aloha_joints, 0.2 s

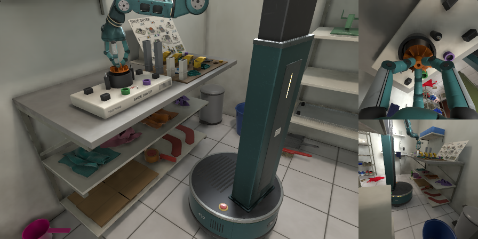R joints -61 29 70 -22 -65 -145, 365 435 946, 0 0 -100, -87 -49 0, 15, tips 0 -15 151, 14 8 152, -14 8 151. Torso joints 818. Base. Camera -515 821 1199, 67 -54 -50, -64 -77 -2
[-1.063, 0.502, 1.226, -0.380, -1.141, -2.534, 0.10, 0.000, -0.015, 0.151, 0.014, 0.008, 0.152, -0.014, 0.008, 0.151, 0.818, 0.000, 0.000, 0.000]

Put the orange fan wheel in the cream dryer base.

[-1.061, 0.500, 1.229, -0.379, -1.138, -2.533, 0.00, 0.000, -0.002, 0.145, -0.004, -0.003, 0.142, 0.003, -0.001, 0.142, 0.818, 0.000, 0.000, 0.000]
